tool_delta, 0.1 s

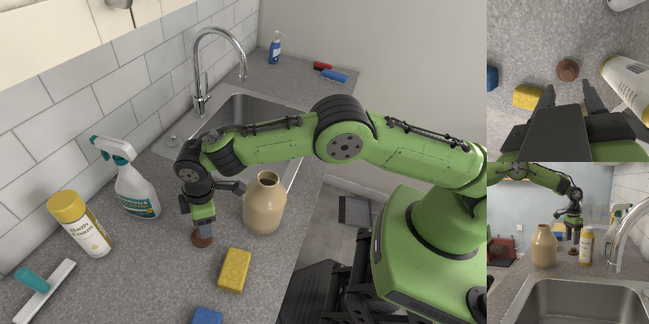R -78 579 335, 0 100 0, -28 0 96, 54. Camera 656, 3 73 69, 100 -4 0

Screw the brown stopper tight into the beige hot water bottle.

R501500505500500500500
